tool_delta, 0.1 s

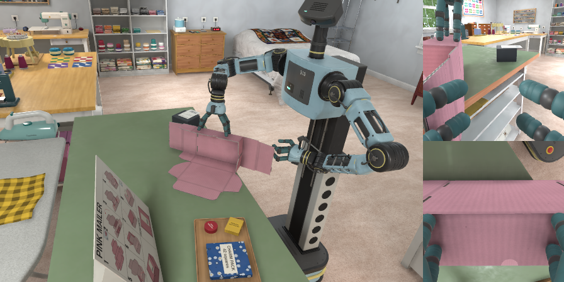R 36 625 1218, -6 99 -13, 93 0 -37, 112, tips 19 -66 131, 19 66 131, -19 66 131, -19 -66 131. L 308 673 1169, -81 1 59, 59 3 81, 44, tips 19 30 114, 19 -30 114, -19 -30 115, -19 30 115. Base. Camera 1655, 2 49 87, 100 -4 0

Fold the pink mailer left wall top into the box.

R501500510500500500490t501508502i500490503m500498500r500502500 L499457503497500500499t500500500i500500500m500500500r500500500 B500500500
